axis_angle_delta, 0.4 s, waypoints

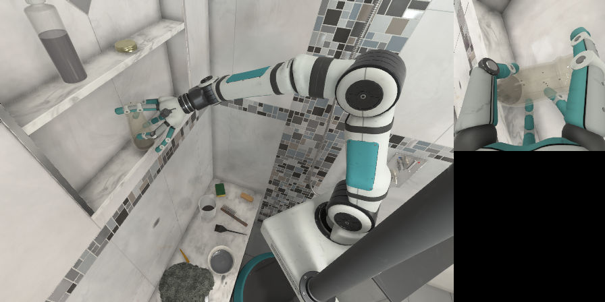R 523 480 929, 16 90 -40, 99 -17 0, 67, tips 0 -42 146, 96 -30 141, 21 32 145, -26 35 146, -89 -29 145. Camera -66 466 1400, 61 -30 -74, -41 -91 3

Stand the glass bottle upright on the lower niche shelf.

position: 1.1 2.0 -1.1; rotation: 0.80 -0.37 -0.47 0.3; gripper: 5.2; thumb: -0.1 2.8 -1.1; index: -0.6 0.1 0.3; middle: -0.1 -1.3 -0.4; ring: 1.4 -2.9 -1.3; little: 0.0 0.0 0.0
